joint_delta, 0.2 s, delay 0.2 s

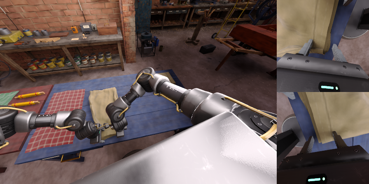R joints 73 -5 -118 101 -62 -30 113, 356 24 803, 12 11 -99, 98 -17 10, 63. L joints 74 24 -120 116 -53 -31 74, 369 146 806, 6 -13 -99, -98 17 -9, 66. Torso joints 817. Base. Camera 121 -27 1507, 58 -23 -78, -37 -93 0

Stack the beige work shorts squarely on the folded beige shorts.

R490502495487511495485500 L488501499485511497482500 B500500500
